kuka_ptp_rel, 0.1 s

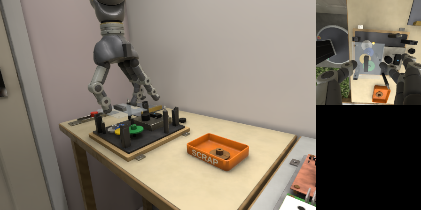R joints -56 15 -64 118 -1 65 -22, 492 -4 913, 0 0 -100, 98 -21 0, 63, tips 0 -44 176, 30 98 175, 0 42 178, -30 105 172. Torso joints 625. Camera 138 -383 1028, 79 56 -25, 57 -82 -7

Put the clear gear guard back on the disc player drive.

PTP_REL {A1 0.17, A2 0.03, A3 0.03, A4 0.17, A5 0.15, A6 -0.21, A7 -0.16}
GRIP(48.7)
